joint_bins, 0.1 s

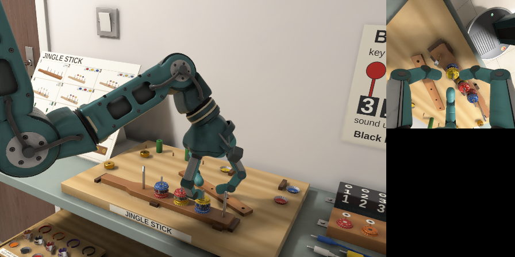R joints 26 5 111 -23 -83 -146, 394 -200 78, 0 0 -100, -44 90 0, 38, tips 0 -28 136, 23 13 136, -23 14 136. Torso joints 751. Base. Camera -133 -460 414, 82 46 -33, 50 -86 5

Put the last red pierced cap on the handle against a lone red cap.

131 140 115 129 130 126 65 128 128 128 128 128 128 128 128 128 128 128 128 128
